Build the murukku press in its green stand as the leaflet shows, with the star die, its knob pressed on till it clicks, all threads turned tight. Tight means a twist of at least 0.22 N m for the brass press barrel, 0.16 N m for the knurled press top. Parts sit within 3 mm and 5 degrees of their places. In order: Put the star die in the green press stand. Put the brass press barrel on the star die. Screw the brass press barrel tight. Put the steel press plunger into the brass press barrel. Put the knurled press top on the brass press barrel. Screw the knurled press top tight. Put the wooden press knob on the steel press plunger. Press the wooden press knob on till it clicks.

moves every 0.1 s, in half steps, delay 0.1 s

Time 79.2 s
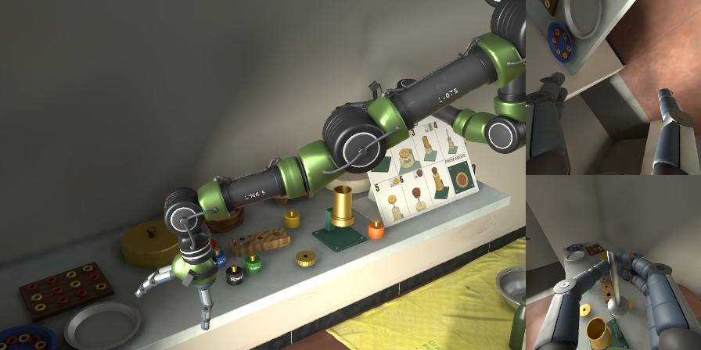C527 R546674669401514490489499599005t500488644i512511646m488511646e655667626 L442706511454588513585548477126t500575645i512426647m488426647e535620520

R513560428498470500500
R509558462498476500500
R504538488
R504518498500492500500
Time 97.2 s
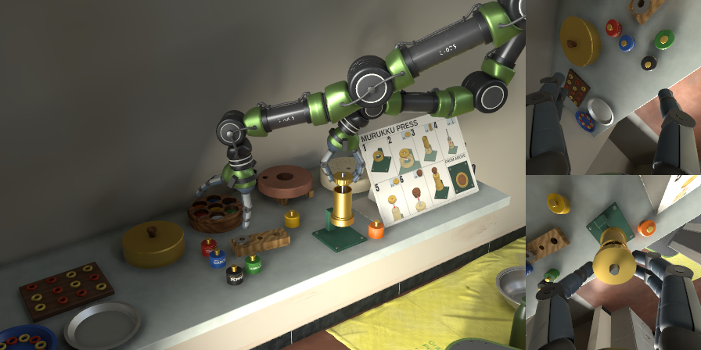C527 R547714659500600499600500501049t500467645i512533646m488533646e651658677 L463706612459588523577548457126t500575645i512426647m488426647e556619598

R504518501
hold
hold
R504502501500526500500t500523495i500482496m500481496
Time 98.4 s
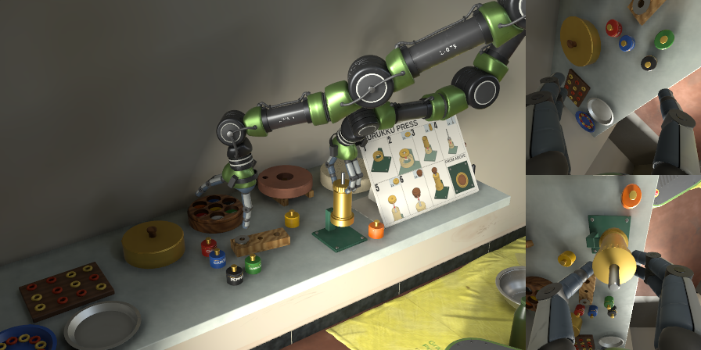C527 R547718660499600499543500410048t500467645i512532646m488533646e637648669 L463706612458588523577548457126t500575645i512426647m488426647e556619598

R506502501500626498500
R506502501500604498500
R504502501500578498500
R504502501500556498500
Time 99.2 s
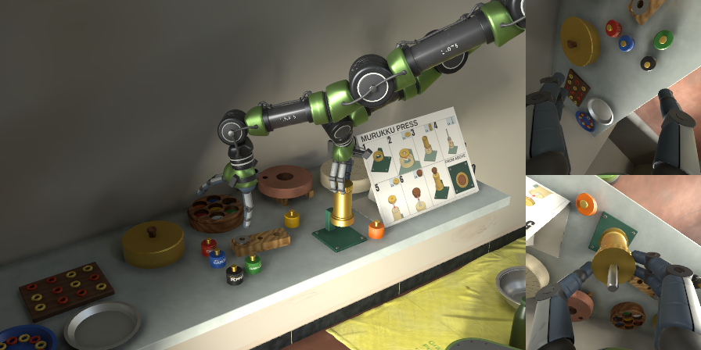C527 R547718659500600501455501411048t500466645i512532646m488532646e614622664 L464706612458588523577548457126t500575645i512426647m488426647e555619598

hold
Rt500520495i500486497m500486497
R507502503498498502500t500508499i500495499m500494499e507512503
R506502501495486503500t500499500i500501500m500501500e533552510
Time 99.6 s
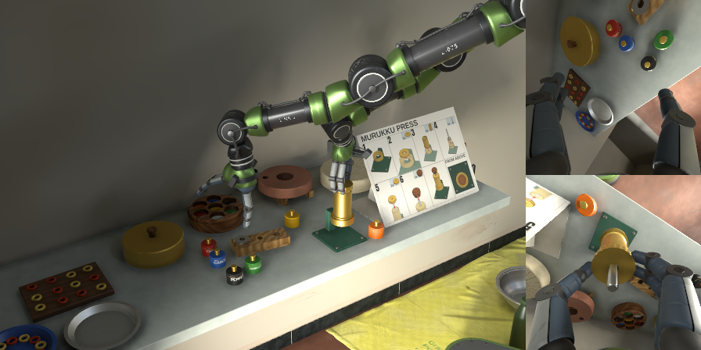C527 R547718659500600501455501411049t500466645i512532646m488532646e614623664 L464705612458588523577548457126t500575645i512426647m488426647e555619598

R507500503493472504500t500498500i500502500m500502500
R509500504491464504500t500498500i500504500m500504500
R507498505488452502500t500498500i500504500m500505500
R507496503484424503500t500493500i500509500m500508500
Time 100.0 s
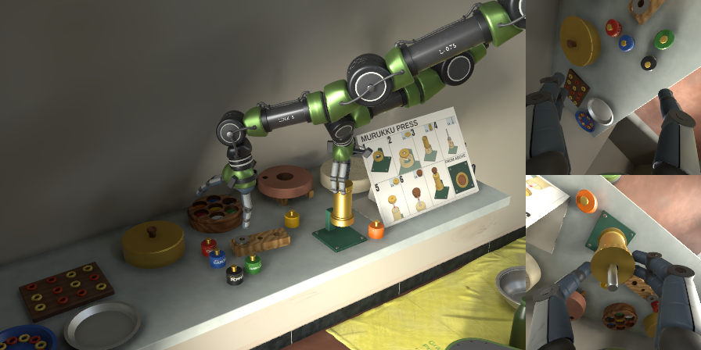C527 R547718659499600497469496405055t500462645i512534646m488534646e624637667 L463706612459588523577548457126t500575645i512426647m488426647e555618598

R505496503484394501500m500507501
R505496505485376499500t500496501i500506501 L514494499
R503496504491372498500
R500498502496372499500m500501500
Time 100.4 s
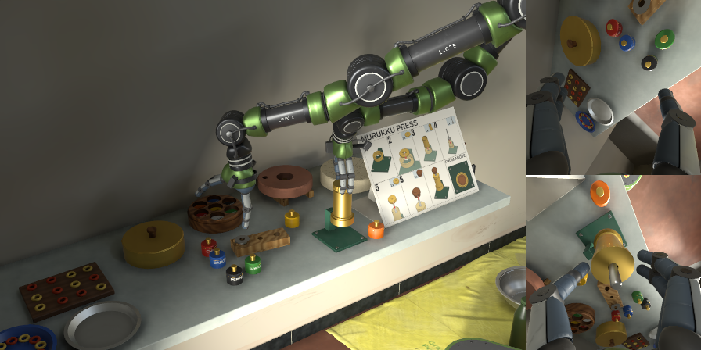C527 R547717659505599488531487406068t500456645i512542646m488542646e635648672 L463706612459588524577548457126t500575645i512426647m488426647e555618598

R500500500498370500500
R502502498498370502500
R502502500500376502500
R502500500500394502500
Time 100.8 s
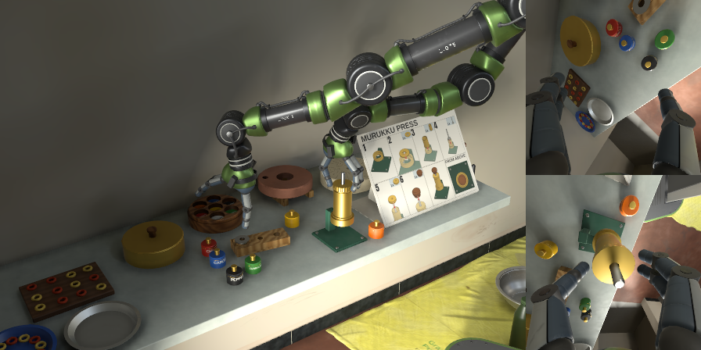C527 R547717659513599493589485457069t500457646i512543647m488542646e641652675 L463706612459588524577548457126t500575645i512426647m488426647e555617598

R502498502500418502500
R504500501498452502500 Le498498498
R504502501498478502500
hold
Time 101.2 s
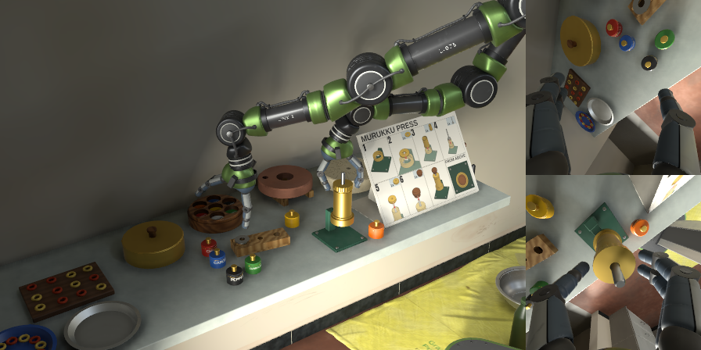C527 R547717659514599500599486500069t500457646i512543647m488542646e643654676 L463706612459588523577548457126t500575645i512426647m488426647e555618598

hold
hold
Rt500505499i500494499m500494500
Rt500503500i500498500m500498500
R504500501500502500500t500507499i500495500m500494500
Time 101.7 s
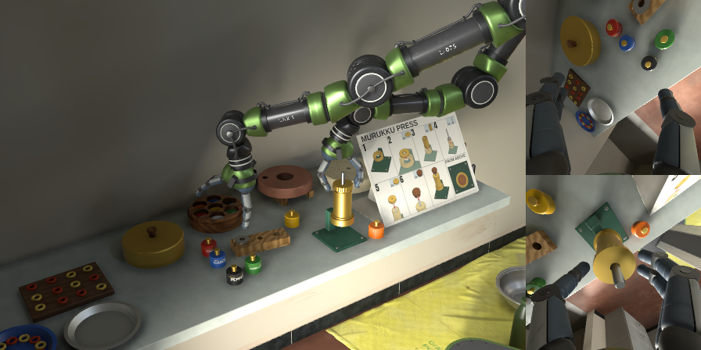C527 R547717659513599500599487502063t500459645i512540646m488539646e643654676 L463706612459588523577548457126t500575645i512426647m488426647e555619598

R504500501500506500500t500503500m500497500
R504500501500528500500t500505500i500495500m500495500
R503500504500556500500t500505500i500495500m500495500
R505500503500590500500i500495500m500495500
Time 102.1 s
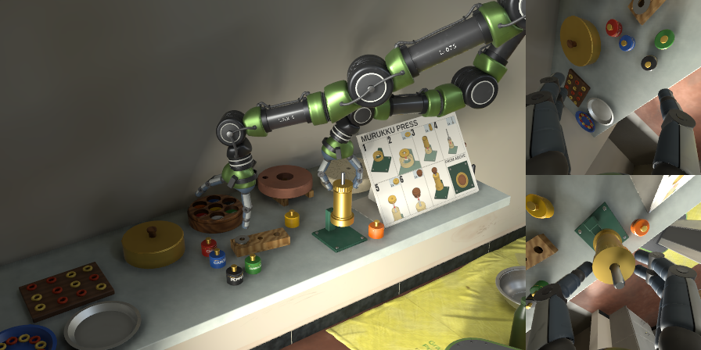C527 R547717659514599498598486487054t500464645i512536647m488535646e643654676 L463706612459588523577548457126t500575645i512426647m488426647e555619598

R505500503500614500500t500504500m500497500
R505500503502630500500t500513497i500491498m500491498
R505500505502636500500t500523494i500485497m500485497
R507500503500636500500t500525492i500483496m500483496
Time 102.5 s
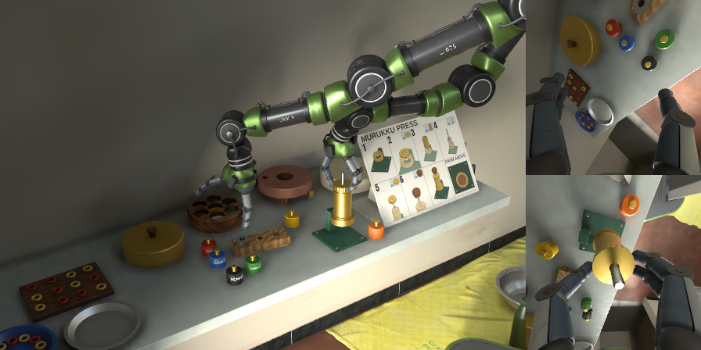C527 R547718660509599489563486424050t500466645i512533646m488533646e638650673 L463706612459588523577548457126t500575645i512426647m488426647e555619598

R509500502500636500500t500525493i500482496m500481496
R508500500500636500500i500481496
R510500500500636500500
R510500498500636498500m500482496
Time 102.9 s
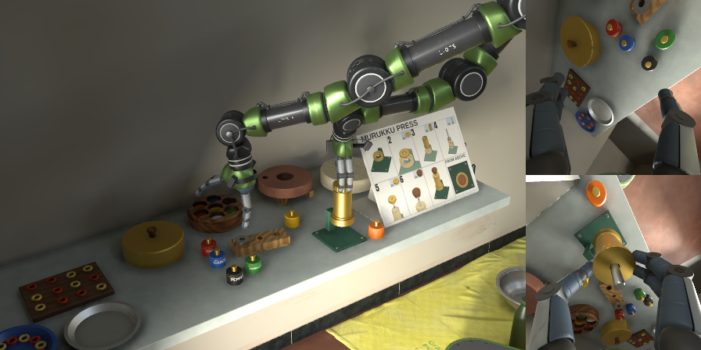C527 R547718660497599486486485402049t500467645i512533646m488532646e631644671 L463706612459588523577548457126t500575645i512426647m488426647e555619598

R508500498500636498500
R507500496500636498500
R507500496500636500500t500523494i500483496m500483496
R507498496500638500500
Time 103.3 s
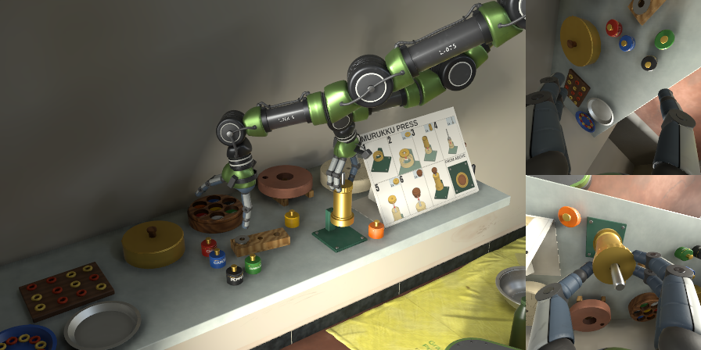C527 R548718660488599493418486445049t500467645i512533646m488532646e623636671 L463706612459588523577548457126t500575645i512426647m488426647e555619598

R505498495498638500500
R505500495498638500500
R503500495498636500500
R503500495498636500500
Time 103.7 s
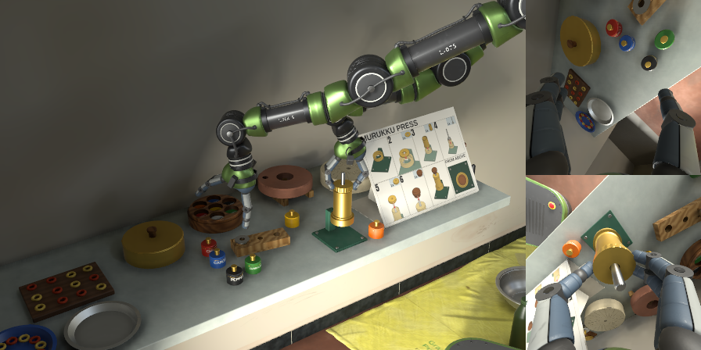C527 R548718659486599505404486524049t500467645i512533646m488532646e622636674 L463706612459588523577548457126t500575645i512426647m488426647e555619598

R501500496496636501500
R501500496496638503500
R500498498498638502500
R500500498498636502500
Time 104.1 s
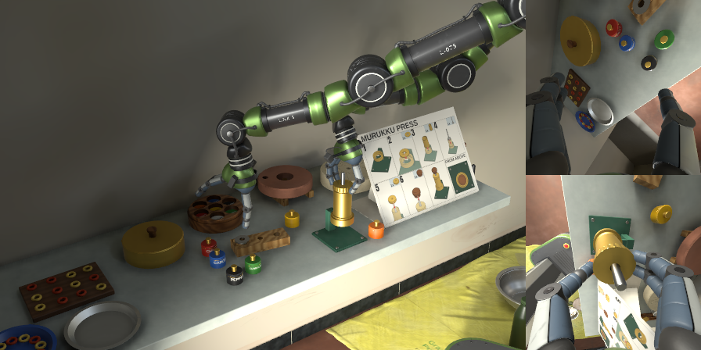C527 R548718659494599513454486588049t500467645i512533646m488533646e629643678 L463706612459588523577548457126t500575645i512426647m488426647e555619598

R500500498498636500500
R500500500498636500500
R498500500500636500500
R500500502500636502500
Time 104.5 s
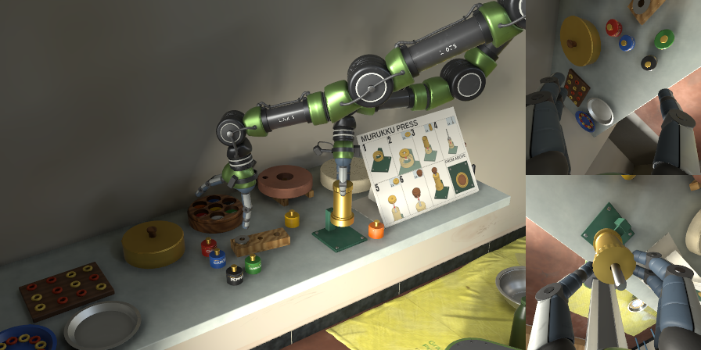C527 R547718659506599513534486593049t500467645i512533646m488533646e637650679 L463706612459588523577548457126t500575645i512426647m488426647e555619598

R500500502500634502500
R500500502500618502500
R500498502500594502500
R502498502500558502500
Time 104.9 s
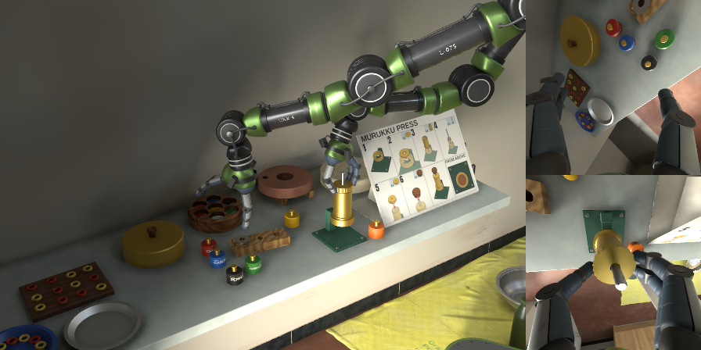C527 R547718659513599506588486546049t500467645i512534646m488533646e642653678 L463706612459588523577548457126t500575645i512426647m488426647e555619598

hold
hold
hold
hold
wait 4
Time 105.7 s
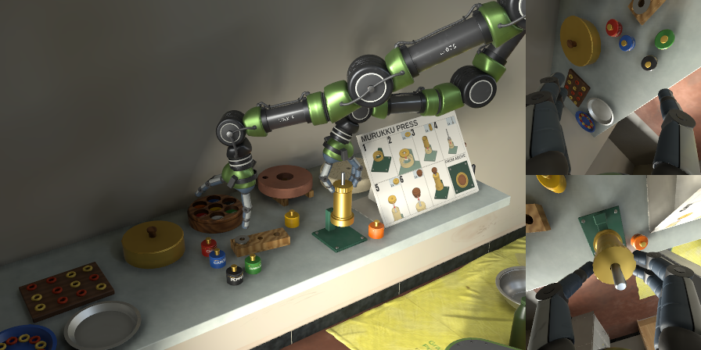C527 R547718659513599505592486536049t500467645i512534646m488533646e642654677 L463706612459588523577548457126t500575645i512426647m488426647e555619598

Rt500511498i500491499m500491499
R504498501500496500500t500501500i500499500m500499500
R504498499500474500500t500499500i500501500m500501500
R506498499500444500500t500498500i500503500m500503500
R506500499500410500500t500497500i500504500m500504500
R506500499500384500500t500492500i500507500m500508500
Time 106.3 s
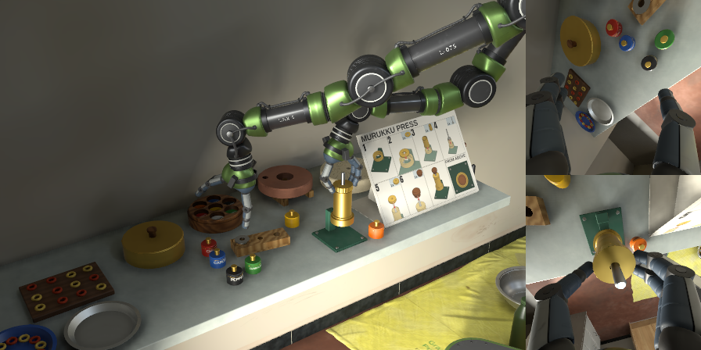C527 R547718659512599508583486554054t500464645i512537647m488535647e641653678 L463706612459588523577548457126t500575645i512426647m488426647e555619598

R506500499498370500500t500491500
R506500499498364500500t500494500
R506500499498364500500
R506500501498364500500
